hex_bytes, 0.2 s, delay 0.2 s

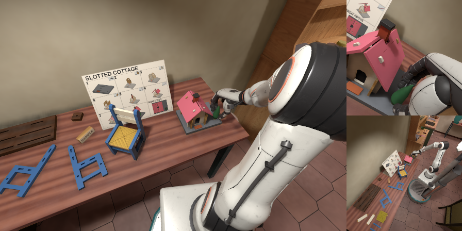R 243 645 545, -11 99 1, -34 -5 94, 37, tips 22 37 177, 33 96 179, 9 95 178, -14 57 94, -31 56 84. Base. Camera 726, 0 78 63, 100 0 0

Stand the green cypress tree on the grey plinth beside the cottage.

81A8106E6800800800B9F800800800800800800800800800800800800800800800800800800
